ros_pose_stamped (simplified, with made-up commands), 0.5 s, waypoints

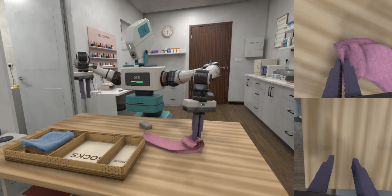R 400 -250 943, 0 0 -100, 100 5 0, 39. L 512 487 823, 6 -6 -100, 63 -77 8, 6. Base. Camera 1221 607 1137, -88 -43 -19, -44 90 -3
right_pose: {position: {x: 0.3997, y: -0.2496, z: 0.9434}, orientation: {x: 0.688, y: 0.726, z: -0.001, w: 0.001}}
right_gripper: {position: 0.0394}
left_pose: {position: {x: 0.5116, y: 0.4869, z: 0.8226}, orientation: {x: 0.941, y: 0.336, z: 0.017, w: 0.038}}
left_gripper: {position: 0.0060}
base: {forward: 0.0000, left: 0.0000, turn_left: 0.000}

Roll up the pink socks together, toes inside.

right_pose: {position: {x: 0.3998, y: -0.2498, z: 0.9432}, orientation: {x: 0.688, y: 0.726, z: -0.001, w: 0.001}}
left_pose: {position: {x: 0.5394, y: 0.4453, z: 0.8329}, orientation: {x: 0.956, y: 0.200, z: -0.042, w: -0.210}}
base: {forward: -0.0001, left: 0.0000, turn_left: 0.000}
